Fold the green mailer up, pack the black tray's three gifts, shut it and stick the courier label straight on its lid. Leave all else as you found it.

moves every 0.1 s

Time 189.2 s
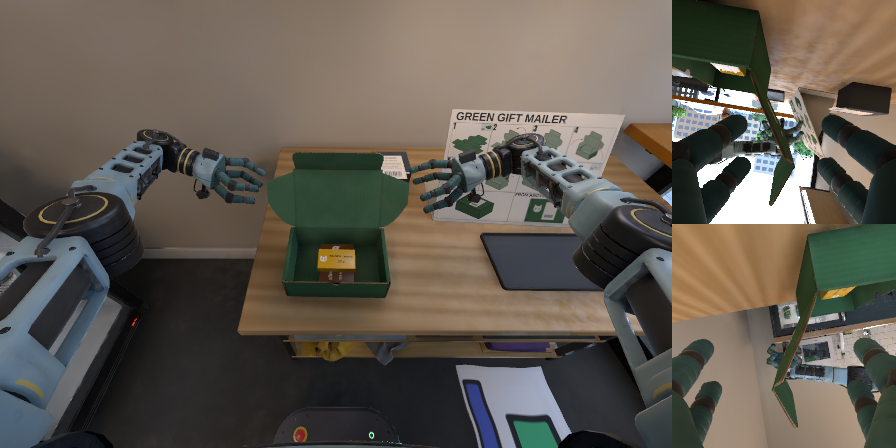C550 R550605361408540496498484401102t519441631i519559631m481559631r481441632e591567289 L450605364591541492502516599054t519535631i519465631m481466631r481535631e420567296 E500550

R501497494t500512500i500489500m500488500r500511500 L500496491500500499500e467495489
R500497494t500512500i500489500m500489500r500510500 L500495491
R499497495t500512500i500490500m500489500r500510500
Rt500512500i500489500m500489500r500510500
Rt500505500i500490500m500489500r500510500
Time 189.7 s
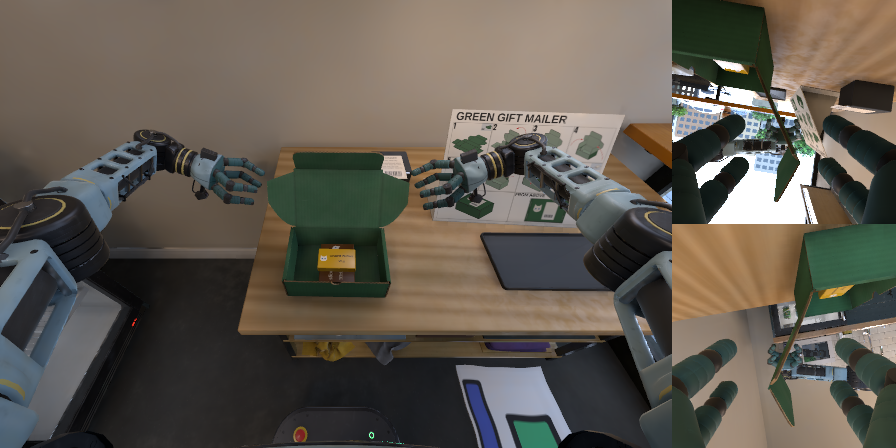C550 R551604361409540496497484401068t519460631i519544632m481543631r481456632e593566288 L450604363591540492502516599056t519536631i519464631m481464631r481536631e410565293 E500550

Rt500504500i500496500m500496500r500503500 L501499497
Ri500496500m500496500r500504500
Ri500499500r500501500
Rt500506499i500490499m500489499r500510499
R495499498t500505500i500496500m500495500r500504500 L504499497t500495500i500505500m500505500r500495500
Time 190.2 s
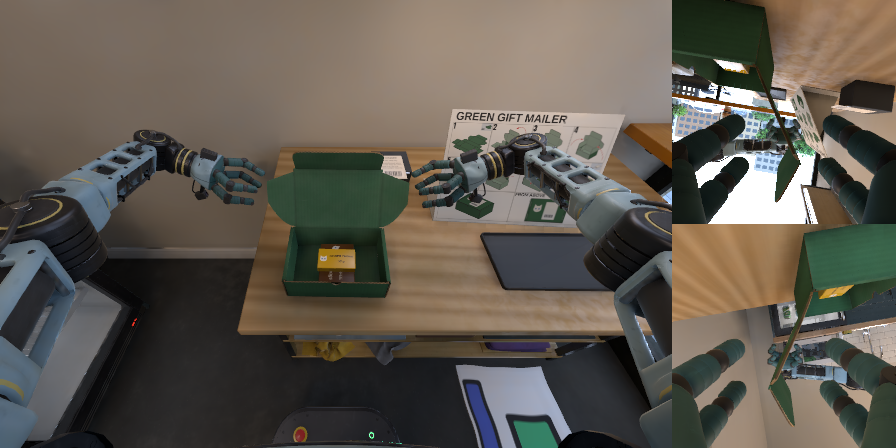C550 R551604360408540496497484401056t519465631i519537632m481535631r481463632e593566288 L450604363591540492502516599056t519536631i519464631m481464631r481536631e410565293 E500550

R487500498t500505500i500495500m500495500r500505500 L512500498
R480499498t500505500i500495500m500495500r500505500 L520500498t500495500i500505500
R476499499t500505500i500495500m500495500r500505500 L524499498t500495500i500505500m500505500r500495500
R475499499t500505500i500494500m500495500r500505500 L525499497t500495500i500505500m500505500r500495500
R475499499t500505500i500494500m500495500r500506500 L524499497t500495500i500505500
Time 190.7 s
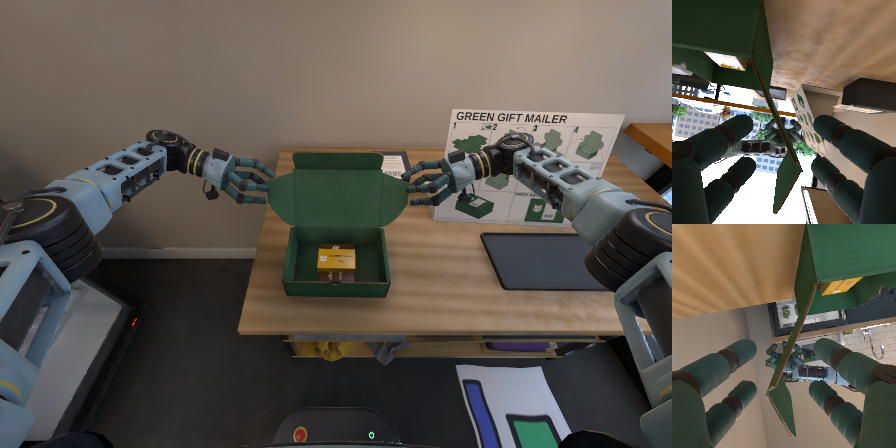C550 R543604361409540496498484401040t519473631i519529631m481527631r481470632e593566287 L457604362591540491502516599042t519528631i519471631m481471631r481529631e408564292 E500550

R479499497499499500500t500505500i500494500m500495500r500506500 L520499496499500500500t500495500i500505500m500504500r500496500
R487497494498499500500t500505500i500494500m500495500r500506500 L512497494497500500500t500495500i500505500m500504500r500496500
R495496491496500500500t500505500i500494500m500495500r500506500 L505496492496500500500t500495500i500505500m500504500r500496500
R499495490495500500500t500505500i500494500m500495500r500506500 L501495490495499500500t500495500i500505500m500504500r500496500
R500495490494500500500t500505500i500494500m500495500r500506500 L500495489495500500500t500495500i500505500m500504500r500496500
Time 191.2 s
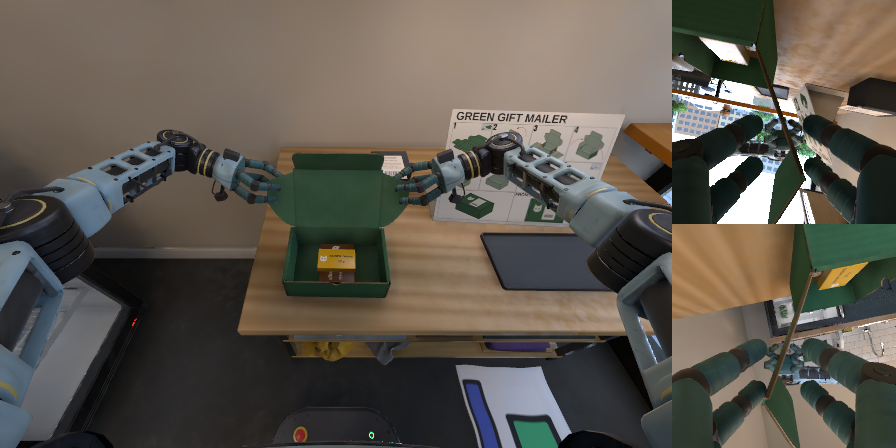C550 R537604359409540494498480402023t519481631i519520631m481520631r481478632e594566287 L462604360591540490502520598027t519521631i519478631m481476631r481523631e406563291 E500550

R500495490494500500500t500505500i500494500m500495500r500506500 L500495489494500500500t500495500i500505500m500504500r500496500
R500496490494500500500t500505500i500494500m500495500r500506500 L500495490494500500500t500495500i500505500m500504500r500496500
R500496490494500500500t500505500i500494500m500495500r500507499 L500495490494500500500t500495500i500505500m500504500r500496500
R500496488499501500500t500505500i500494500m500495500r500502499 L500495488499499500500t500495500i500505500m500504500r500496500
R500495483508503500500t500505500i500494500m500495500 L499496483508497501500t500495500i500505500m500504500r500499500
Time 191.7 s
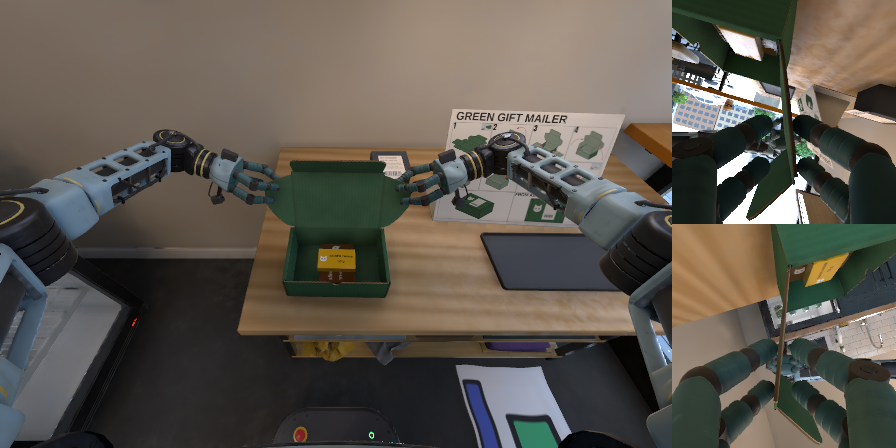C550 R538602355409540491498473404007t519489631i519512631m481513631r481485631e597565285 L462602356591539488501527596012t519513631i519485631m481482631r481518631e402562289 E500550

R499495478516505499500t500505500i500494500m500495500 L500496479516495501500t500497500i500505500m500498500r500502500
R500495476520508499500t500499500i500494500m500495500 L500495476519492501500t500501500i500505500
R499496476520510499500i500498499m500495500 L500496476520490500500i500505500
R499498478518513499500t500505498i500494497m500495498r500505499 L500498478518487500500i500505500
R499500481516516500500t500514494i500484491m500485492r500517493 L500501480516485500500i500505500
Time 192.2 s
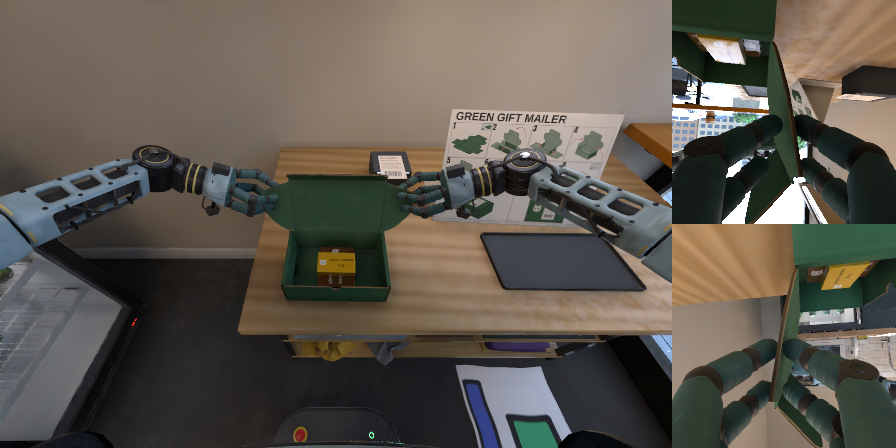C550 R537601347410541513485498401001t519490631i519507631m481506631r481485631e613564269 L463601349591541509489502599005t519513631i519492631m481480631r481520631e385560274 E500550

R498501482514518501500t500521490i500474484m500476485r500528486 L501501482514482499500t500498499i500502499m500502500r500498500
R498501483513519502500t500521489i500470480m500476484r500528484 L502502483513481498500t500491496i500510494m500513496r500488496
R497502483511519502500 L502502483512480497500t500484492i500520487m500523490r500477490
R496504485510520503500t500520489 L503503484510480497500t500480489i500526482m500528485r500472485
R495505487508521504500 L504504486508479496500t500482491m500520489r500477488
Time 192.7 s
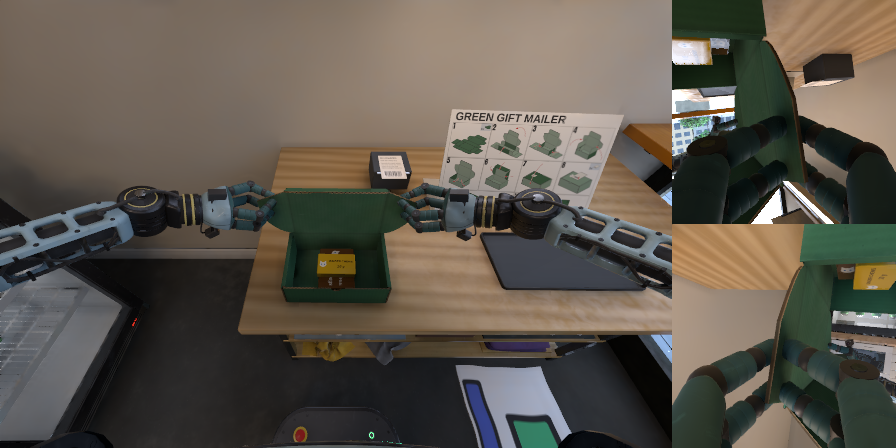C550 R536601342417534544459515410000t519492631i519505630m481503629r481489630e621563255 L463602343585534541462485591000t519509629i519496629m481498624r481511628e376561259 E500550

R494506489506522505500i500472482m500477484r500525485 L506505488506479496500m500510495r500479489
R493506490505521505500 L507506489505480495500i500524485
R492507491504521505500 L508507490504480495500t500482491
R491508493502521505500i500475484 L509507491503479495500
R491507494501522506500 L510507493502478495500i500524485m500511494r500479488
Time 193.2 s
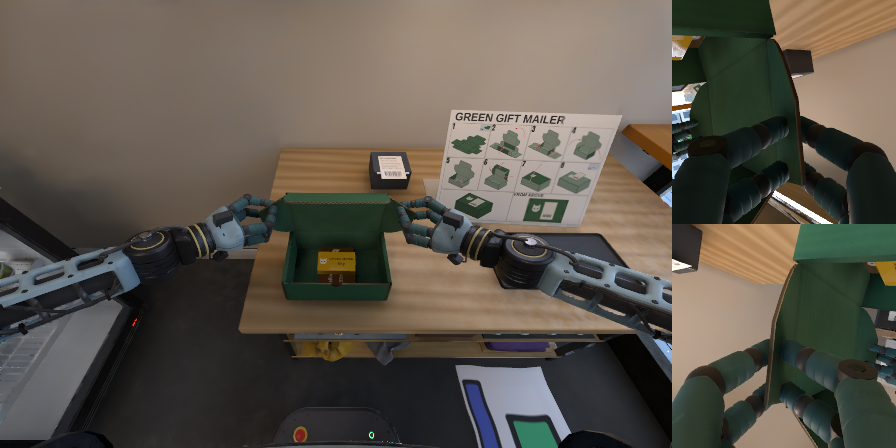C550 R535603338433525570433520429000t519491631i519504629m481503629r481490630e623567248 L465603339570525567435481574000t519509629i519497628m481497625r481510628e374568251 E500550

R490506495501523507500e492532496 L510506494501478494500
R490504495501523508500e489535499 L510504495501478493500i500525484m500512493
R490503495501523508500e486537503 L511503495501477493500
R489503496500523508500 L512504495500477493500
R489504497500523507500 L512504496500478493500
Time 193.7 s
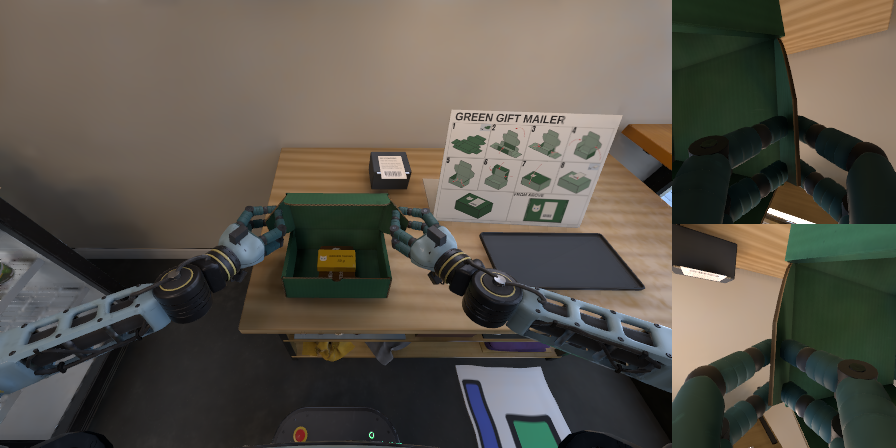C550 R532603335458519589412514455000t519491631i519504630m481503629r481490630e618579247 L467603337545519587413486548000t519510629i519497629m481497625r481510628e379583248 E500550

R488504498500522508500 L513504497501478493500
R489504496502522508500 L512505497502478493500m500514492r500481490
R488505495504522508500 L512506495503478492500
R489506494505522508500t500522488i500475484m500475483r500523486 L512506494504478492500
R489507494506521508500 L512507494506479492500
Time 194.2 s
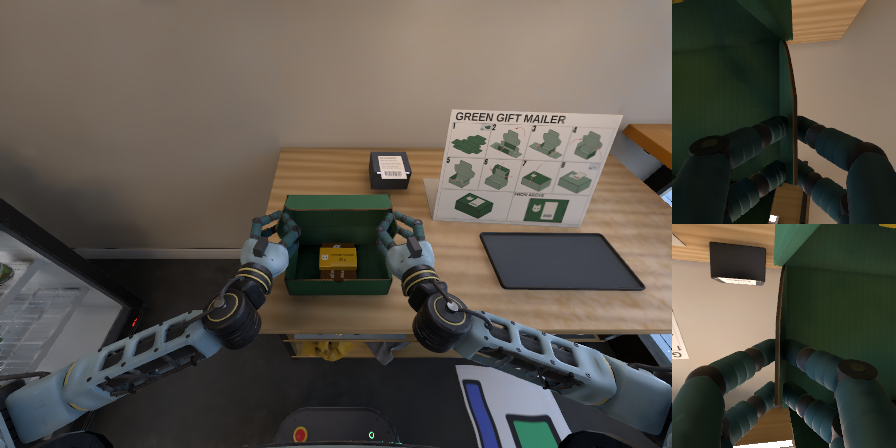C550 R528605334487512598401506486000t519491631i519504630m481504629r481491629e605599249 L471604335517512598402495518000t519510630i519497629m481496625r481509628e393602248 E500550

R490509494509519508500 L511510494509481493500
R491512492512516507500 L509513492512484493500
R494516490517510505500r500522487 L506517490517490495500i500524483m500516491r500483490
R496519488520505503500 L504520488520495497500
R497521488522501501500 L503522488522499498500
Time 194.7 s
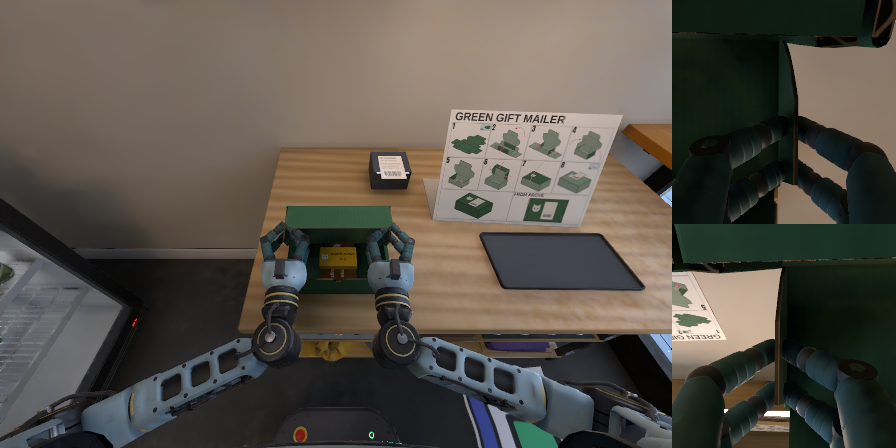C550 R526609330507492599400499507000t518491631i519504630m481505629r481492629e592610247 L473608331496491600400502496000t518510630i519497629m481495625r481508628e406612244 E500550

R497520489520499500500 L502521489519501499500
R497514493513499501500 L501515493512502499500
R498507497506499501500 L501509497i500526482m500516490
L501505499501501500500
hold
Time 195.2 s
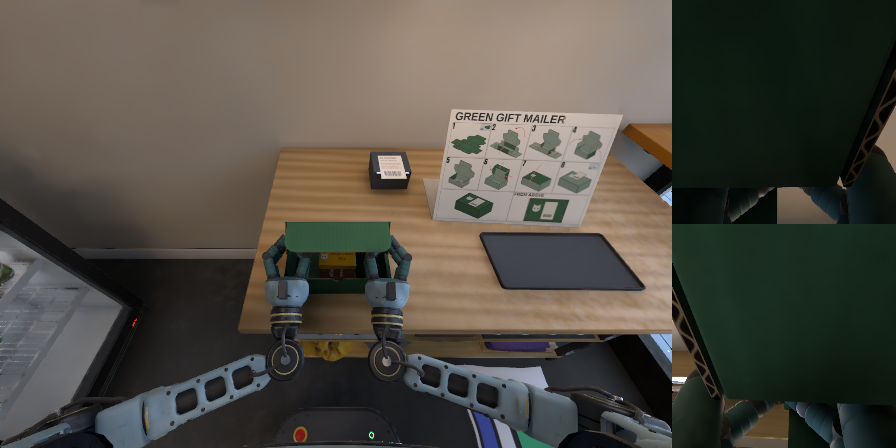C550 R525613327507474596400498507000t518492631i519504630m481504629r481492629e590611245 L473613328497474596400503498000t518509630i519496629m481495625r481508628e407613243 E500550

hold
L500500500500500500500
hold
Lr500484491
hold
Ri500475484m500474482r500521488 Lt500483492i500525483m500516491r500485492
Lt500492497i500513493m500508496r500492497
Lt500501500i500499500m500499500r500501500
Lt500502500i500498500m500498500r500502500
Lt500504500i500496500m500496501r500504500
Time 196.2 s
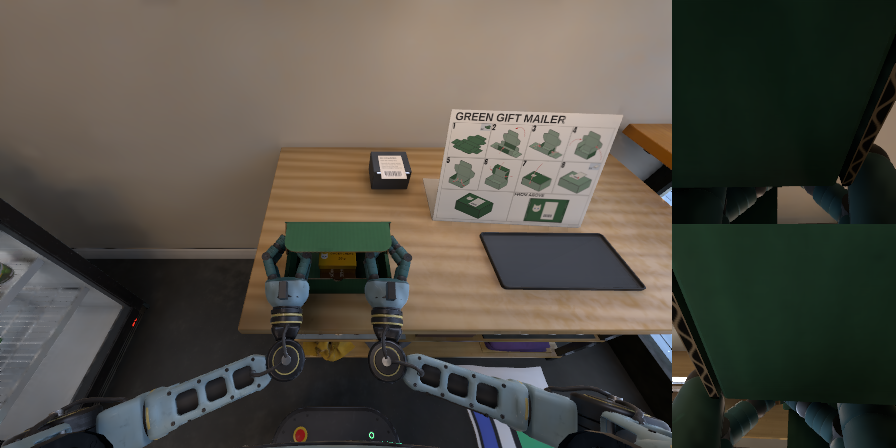C550 R525613327507474596400498507000t518492631i519504630m481504629r481491629e590611245 L474613328497474596400503497002t518512630i519494630m481493626r481511628e407613243 E500550

Lt500512500i500482500m500486503r500513501
Lt500519501i500476501m500475504r500519502
Lt500515501i500480501m500481504r500515502
hold
Lt500502500r500504501
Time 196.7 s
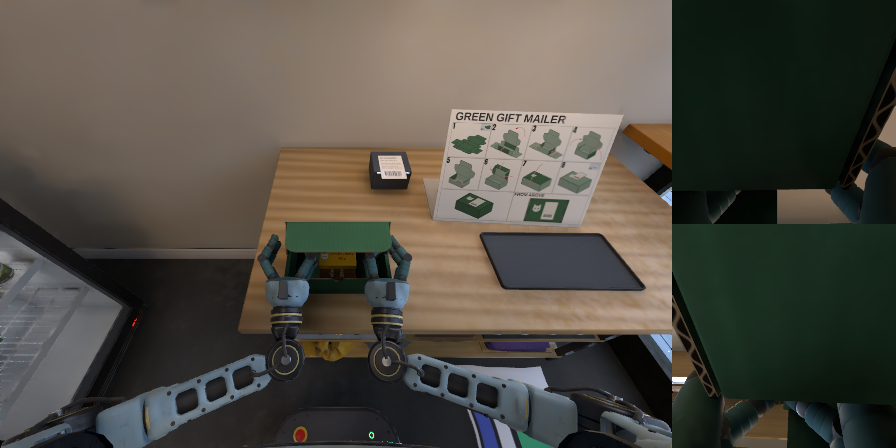C550 R525613327507474596400498507000t518492631i519504630m481504629r481491629e590611245 L474613328497474596400503498043t518530631i519471631m481472630r481528631e407613243 E500550

hold
Le504503489
Lr500501500e512509472
Le522513457
L500500498m500499500e530513450
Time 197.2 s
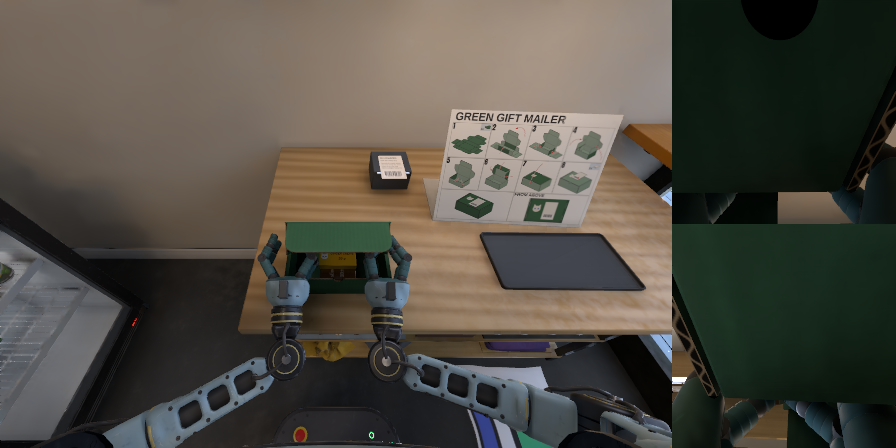C550 R525613327507474596400498507000t518492631i519504630m481504629r481491629e590611245 L474613328497474596400503498044t518530631i519470631m481471631r481530631e411615236 E500550

L500500498500500500500e536510448
Le541507450
Le545503453
Le547499458
Le547496464
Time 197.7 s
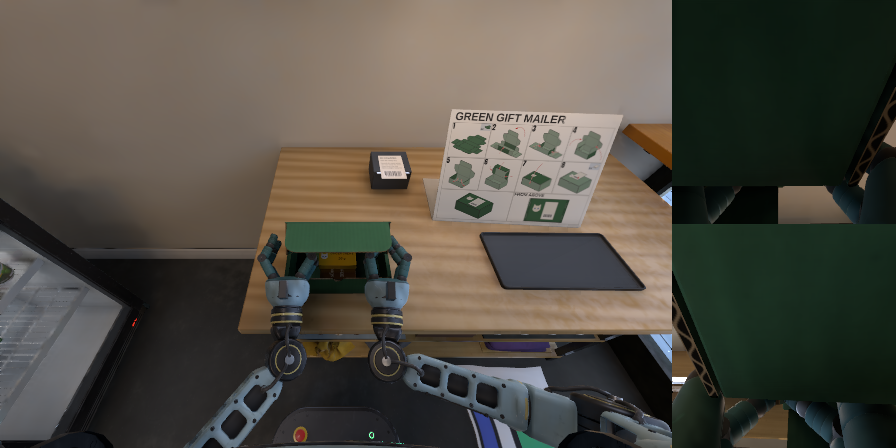C550 R525613327507474596400498507000t518492631i519504630m481504629r481491629e590611245 L474612328497474596400503498044t518530631i519470631m481470631r481530631e428618215 E500550

L500504491498500500500e535492467
L502508479496500500500e518489469
L503510468495500500500e504487469
L502510464495500500500
L486508469496509500500
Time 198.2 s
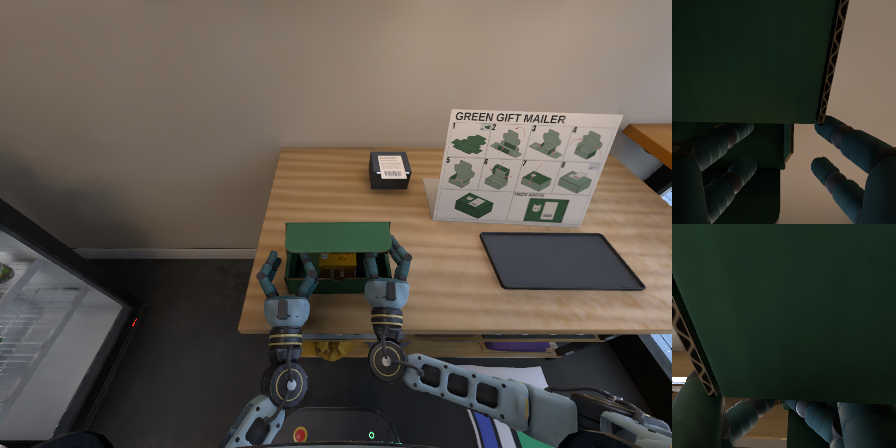C550 R525613327507474596400498506000t518492631i519505630m481504629r481491629e590611245 L474616317498480598400503498044t518530631i519470631m481470631r481530631e436614201 E500550

L464506477497522501500
Rt500522487i500475485m500473481r500520489 L451498495494530505500
L451487512489531510500
L459478527485529517500
L467472533483528521500e462482518
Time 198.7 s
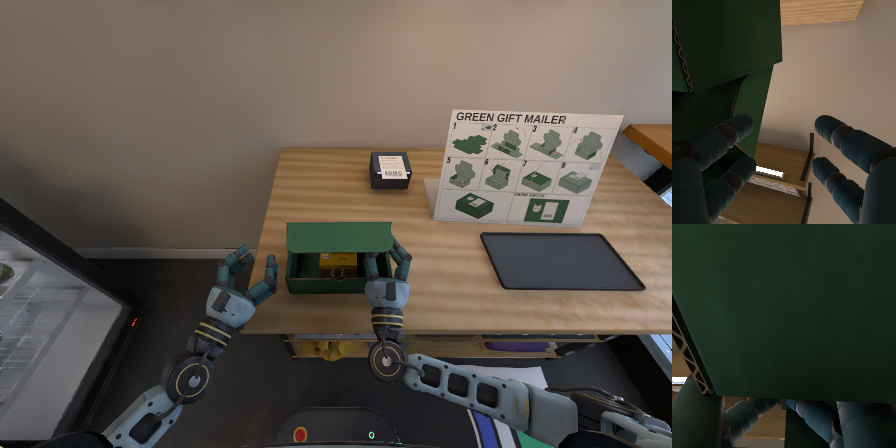C550 R525613327507474596400498506000t518492630i519505631m481504629r481491629e591611245 L457613320539497592408493539044t518530631i519470631m481470631r481530631e402601203 E500550

L479467530482527523500e477495526
L490463524481526524500e476498542
L498462520481524525500e465489561
L502460518481524526500e455472579
L506462516481524525500e457458587
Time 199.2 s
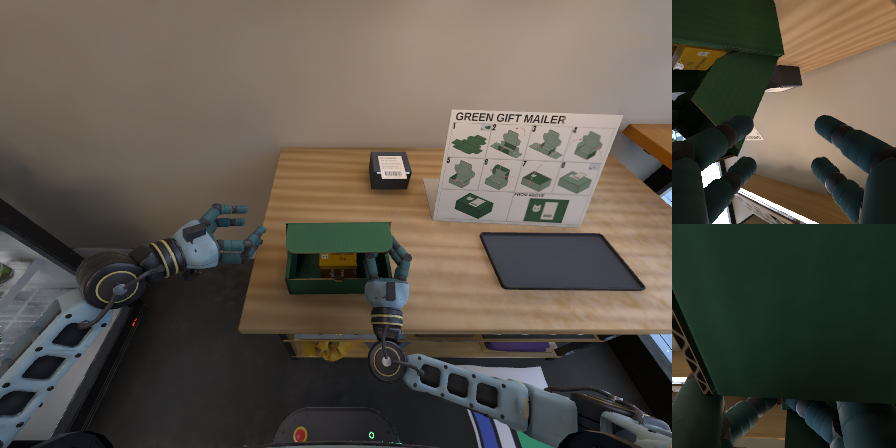C550 R525613327507474596400498506000t518492630i519505631m481504629r481491629e590611245 L455598329565537566436480574044t518530631i519470631m481470631r481530631e387597223 E500550

L509464513482523524500e470455587
L517468508482523523500e490465586
L529472500482523523500e513479588
L542475494482524523500
L551477491482526524500
